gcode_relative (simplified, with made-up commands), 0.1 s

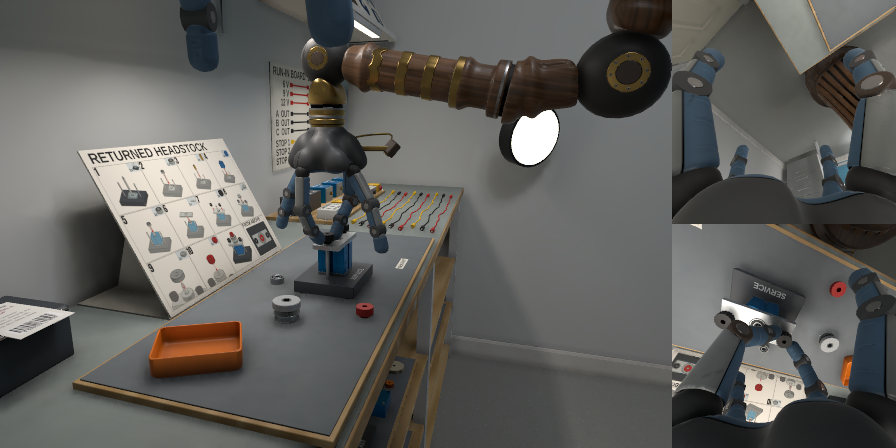R 540 -343 123, 0 0 -100, 56 83 0, 19, tips 0 -19 179, 115 0 177, 0 19 179, -119 0 176. L 559 205 368, 0 0 -100, 0 -100 0, 195, tips 0 110 179, 110 0 179, 0 -110 179, -110 0 179. Base. Camera 412 435 322, 14 -96 -23, -99 -15 0

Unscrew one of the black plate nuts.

T1 G91 G1 X0.0 Y0.0 Z0.0 A0.0 B0.0 C-2.4 S20.5
T1 M100 (thumb) 0.0 -1.0 0.2
